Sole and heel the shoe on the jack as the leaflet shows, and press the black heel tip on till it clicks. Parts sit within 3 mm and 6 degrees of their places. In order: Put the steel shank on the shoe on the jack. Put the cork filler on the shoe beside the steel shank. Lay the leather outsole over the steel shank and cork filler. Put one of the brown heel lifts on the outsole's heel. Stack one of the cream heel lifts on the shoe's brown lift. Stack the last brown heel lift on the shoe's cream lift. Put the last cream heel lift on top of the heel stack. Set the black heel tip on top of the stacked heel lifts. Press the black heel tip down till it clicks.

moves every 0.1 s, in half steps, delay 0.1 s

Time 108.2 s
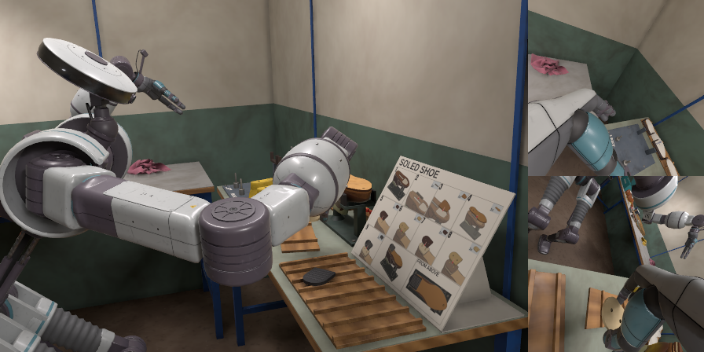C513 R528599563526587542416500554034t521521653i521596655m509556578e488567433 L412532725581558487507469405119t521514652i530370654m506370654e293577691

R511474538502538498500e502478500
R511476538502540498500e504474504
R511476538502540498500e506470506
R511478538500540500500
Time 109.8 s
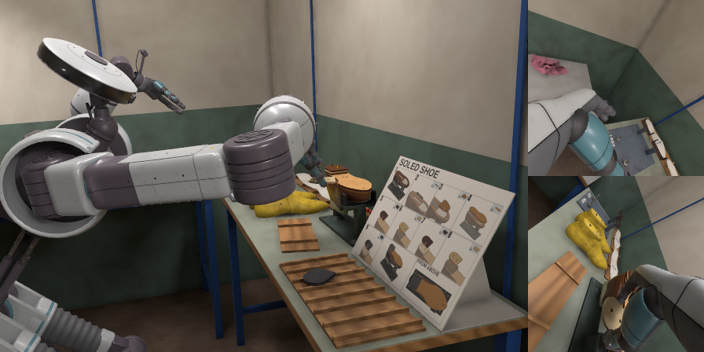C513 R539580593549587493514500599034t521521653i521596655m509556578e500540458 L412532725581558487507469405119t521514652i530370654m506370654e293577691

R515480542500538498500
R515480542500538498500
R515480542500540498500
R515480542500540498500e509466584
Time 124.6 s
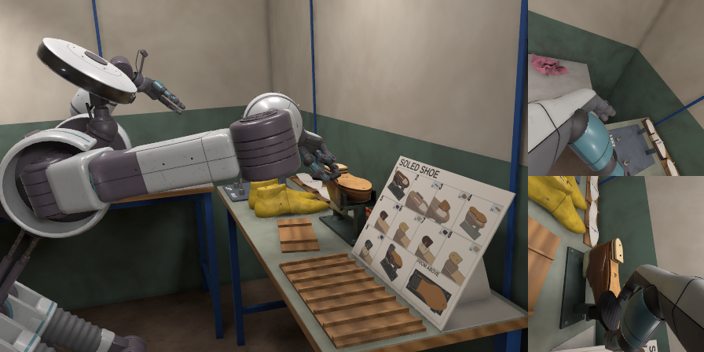C513 R545577587555575463556500583035t521520653i522595655m509556578e502534470 L412532725580558487507469405119t521514652i530370654m506370654e293577691

R519482572498540500500e510484632
R519482576498540500500e502482636
R521484580498540500500e494484638
R521486582498540498500
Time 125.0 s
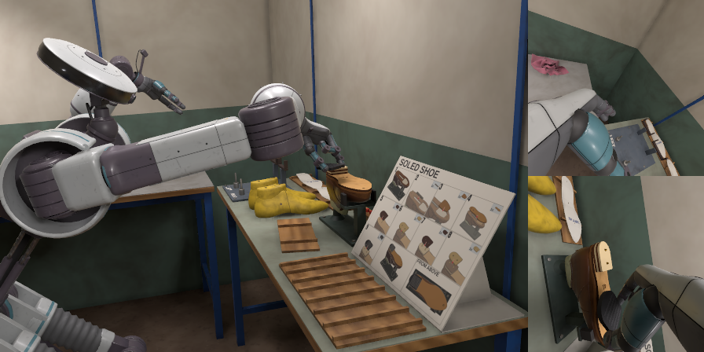C513 R549573603540575448579501561035t521520653i522595655m509556578e504529504 L412532725580558487507469405119t521514652i530370654m506370654e293577691

R523490586498540498500
R523494590500538498500
R521504586500532500500
R519514574498526500500e462512621
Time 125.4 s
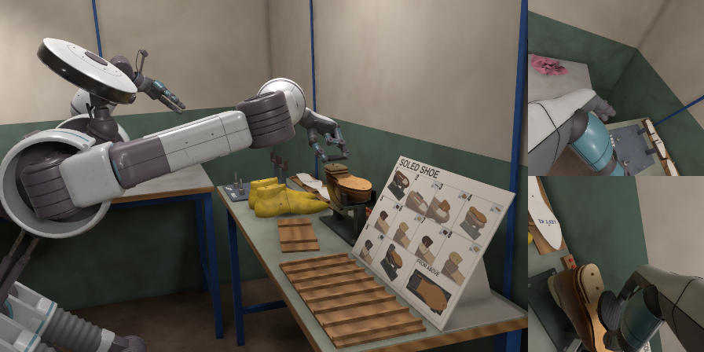C513 R553571620524576439593501537035t521520653i522595655m509556578e499530533 L412532725580558487507469405119t521514652i530370654m506370654e293577691

R515524550498516498500
R508528528500508498500
R504522508
hold
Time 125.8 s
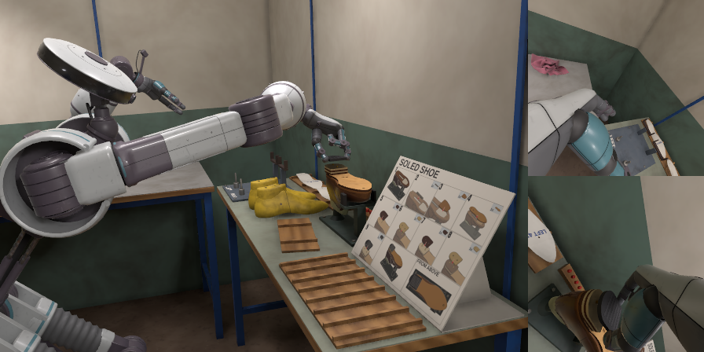C513 R555575629517575436596502527035t521520653i522595655m509556578e495533544 L412532725580558487507469405119t521514652i530370654m506370654e293577691

hold
hold
Rt502513499i501489499
R502504500504502500500
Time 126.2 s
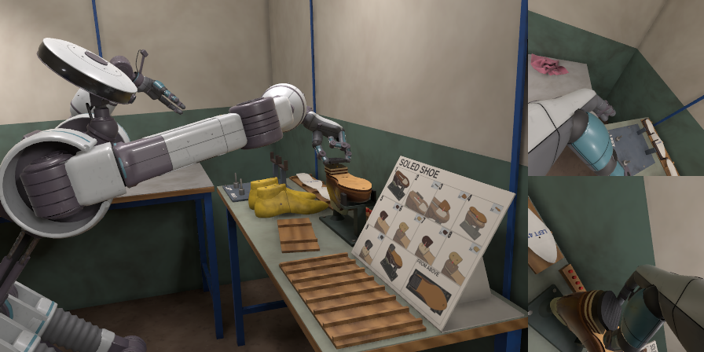C513 R555576629517575436596501527035t521520653i522595655m509556578e495533544 L412532725581558487507469405119t521514652i530370654m506370654e293577691

R502508498508504502500
R502512498512506502500
R502510498
R502508500504502502500
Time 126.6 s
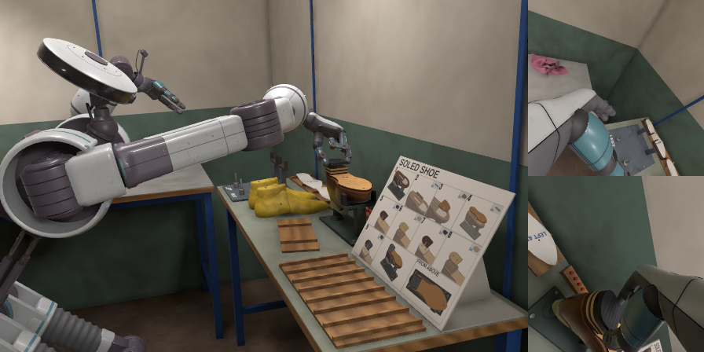C513 R555577629515578440597501525035t522521653i521596655m509556578e496535543 L412532725581558487506469405119t521514652i530370654m506370654e293577691

R500506500
hold
R500504500
R500506500
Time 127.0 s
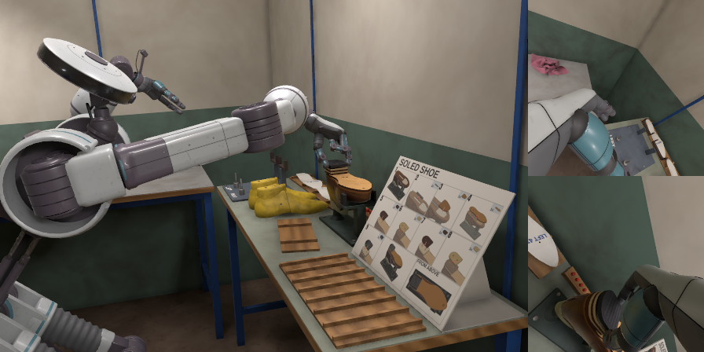C513 R555579629514580441597501524035t522521653i521596655m509556578e496536543 L412532725581558487507469405119t521514652i530370654m506370654e293577691

hold
hold
Rt500511499i501489499
Rt500505500i500495500
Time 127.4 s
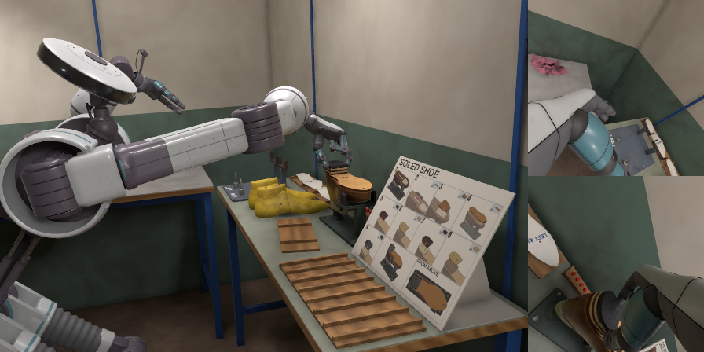C513 R555579629514580441597501524035t521520653i521596655m509556578e496536543 L412532725581558487507469405119t521514652i530370654m506370654e293577691

Rt501500500i501500500
Rt501499500i500501500
hold
Rt501499500i500501500
Rt500498500i500502500
Rt500494500i500506500m500499502
Rt500492500i500507500m500499507
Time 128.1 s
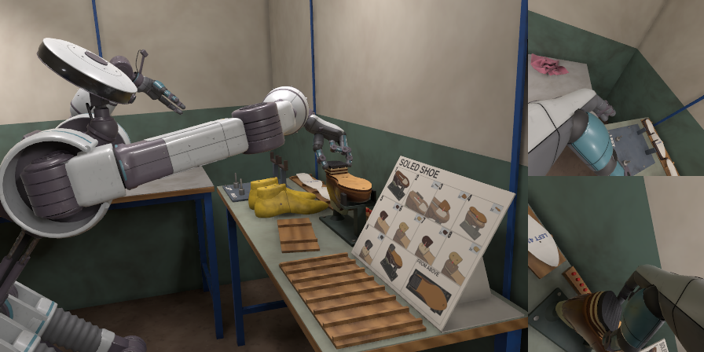C513 R555580629514580441597501524040t522518654i521599655m509556578e496536543 L412532725581558487507469405119t521514652i530370654m506370654e293577691

Rt500494500
Rm500500507
Rm500500507
Rm500500507
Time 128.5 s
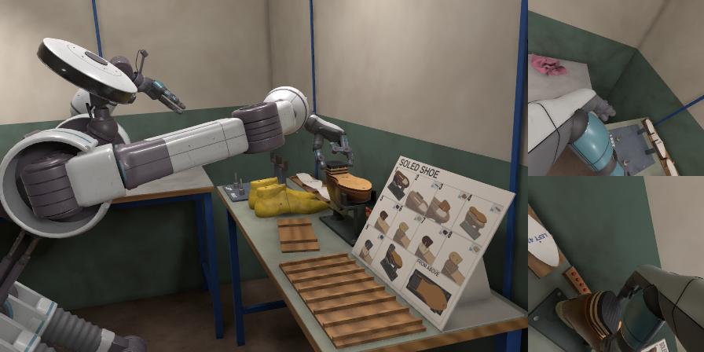C513 R555580629514580441597501524049t522511654i521605655m509555588e496536543 L412532725581558487507469405119t521514652i530370654m506370654e293577691

R500494500
R500486500
R496480500t500501500
R488476500
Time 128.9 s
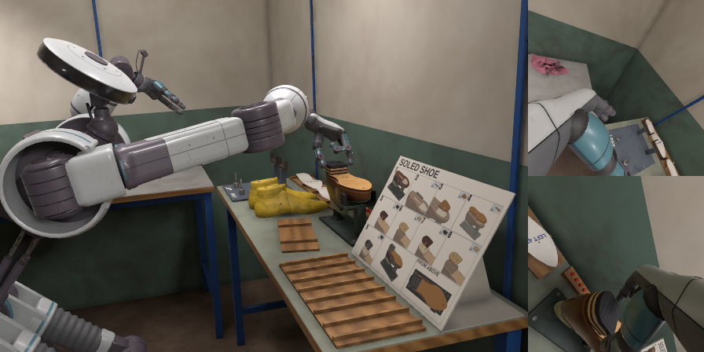C513 R555577629514580441597501524049t521511654i521605655m509555592e496535543 L412532725581558487507469405119t521514652i530370654m506370654e293577691

R468480505e498482498
R444486509e496486498
R436496509e498490500
R446506509
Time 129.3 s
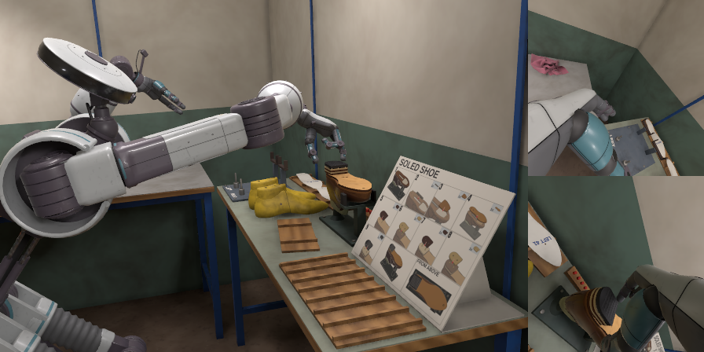C513 R547574630514580441597501524048t521511654i521605655m509555592e496533542 L412532725581558487506469405119t521514652i530370654m506370654e293577691

R470510504
R488516502
R498518500
R500520500
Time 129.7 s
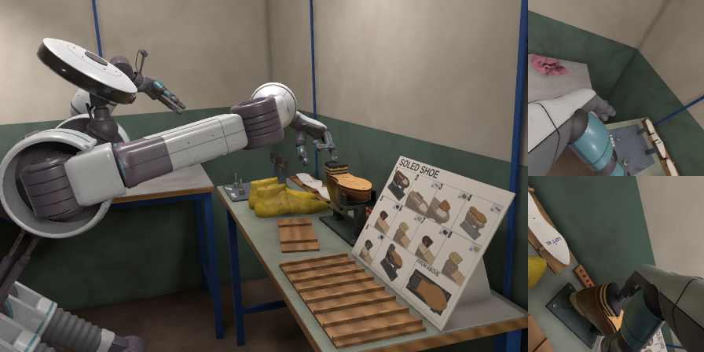C513 R541576631514580441597500524048t521511654i520605655m509555592e496533542 L412532725581558487506469405119t521514652i530370654m506370654e293577691

R502526500
R504532500i502498500
R504536500
R504542500
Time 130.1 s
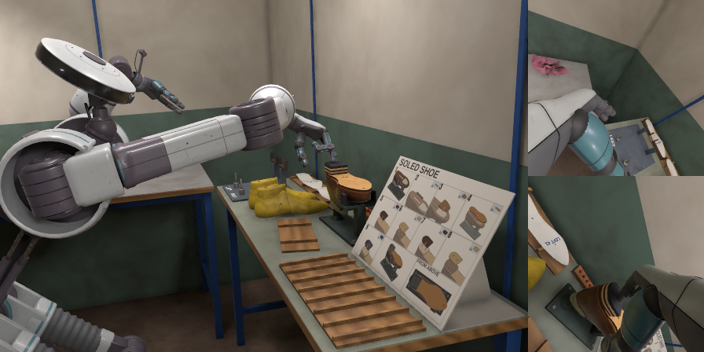C513 R541577631517579441597497523049t521511654i520606654m509555592e496534543 L411532724581558487506469405119t521514652i530370654m506370654e293577691

R506542500i503497501
hold
Ri504495501
hold
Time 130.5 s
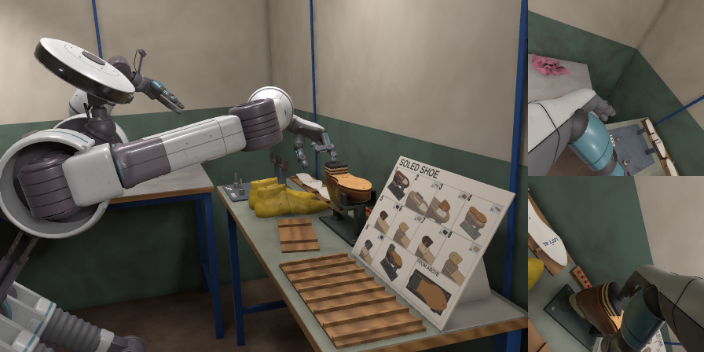C513 R541577631519579442597494523049t521511654i520607654m509555592e496535543 L410531724581558487506470405119t521514652i530370654m506370654e293577691

Ri504495501
R508528500i504495502
R508514500i505494502
R508500500
R506488498
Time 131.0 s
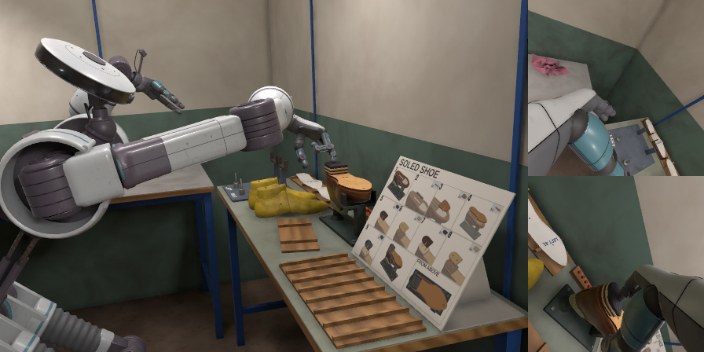C513 R541577631518579441597495523049t521511654i520606655m509555592e496535543 L411532724581558487506469405119t521514652i530370654m506370654e293577691

R522484496e500490500
R544488493e498490500
R562494491i498502499e498494502
R564504491i497503499
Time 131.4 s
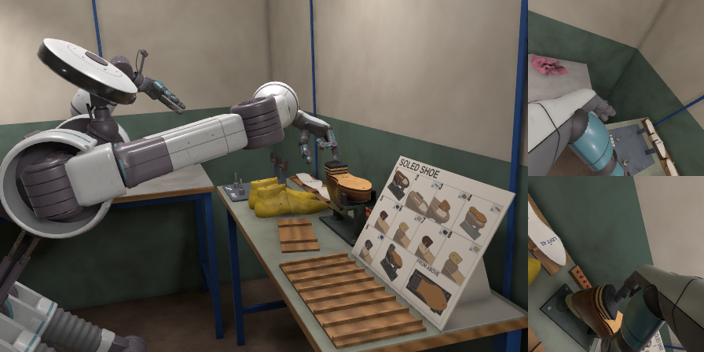C513 R546575631514579441597500524046t521511654i525601656m509555592e496533543 L412532725581558487507469405119t521514652i530370654m506370654e293577691

R548516493i497503499
R524526498
R506526500
R500520500i500501500
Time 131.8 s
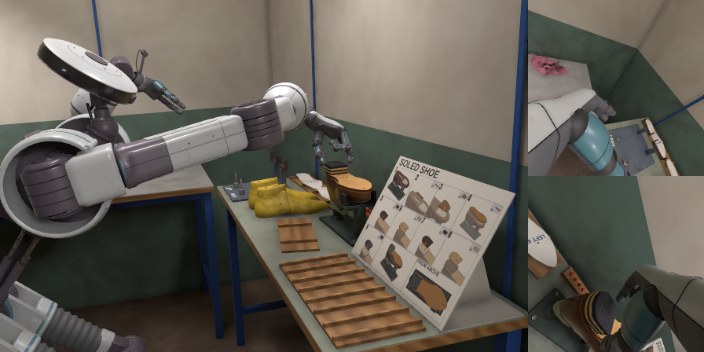C513 R555577629513580441597502524048t521511654i521604655m509555592e496535543 L412532725581558487507469405119t521514652i530370654m506370654e293577691

R500514500500500498500
hold
R500502500
hold
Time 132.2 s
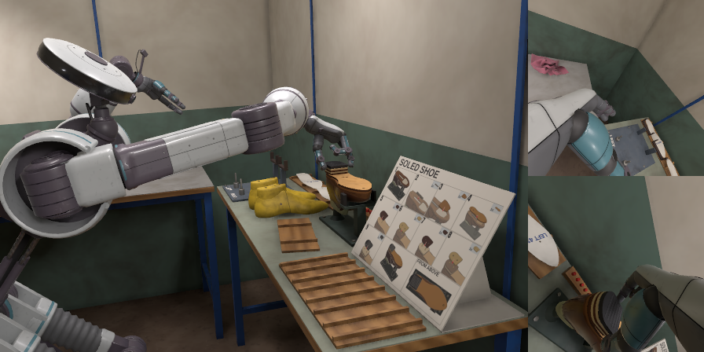C513 R555580629514579441597501524048t521511654i521605655m509555592e496537543 L412532725581558487507469405119t521514652i530370654m506370654e293577691

hold
Rt500503500i500496500
Rt500504500i500495500
Rt500504500
Rt500504500i500495500
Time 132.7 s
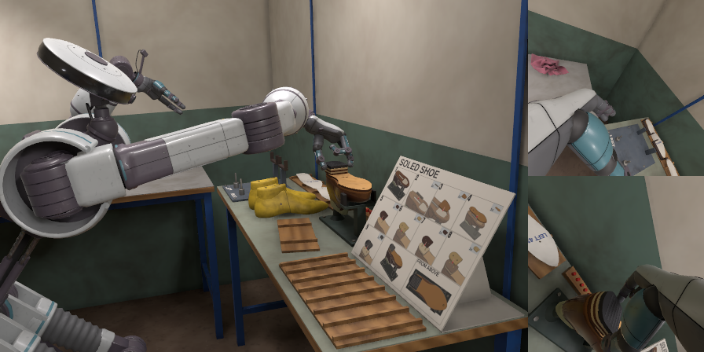C513 R555580629514579441597501524045t522513654i521602655m509555592e496536543 L412532725581558487507469405119t521514652i530370654m506370654e293577691

Rt500504500i500495500
Rt500504500i500495500
Rt500504500i500495500
Rt500499500i500499500
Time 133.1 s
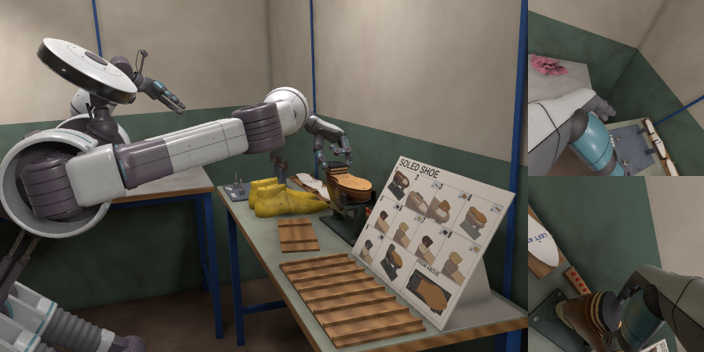C513 R555580629514579441597501524037t522518654i521596655m509555592e496536543 L412532725581558487507469405119t521514652i530370654m506370654e293577691

Rt500503499i500496499
Rt500506499i501493499m500500497
Rt500509499i501491499m500499496
hold
Rt500510499i501490499m500500496
R500498500m500500496
R500496500m500500496
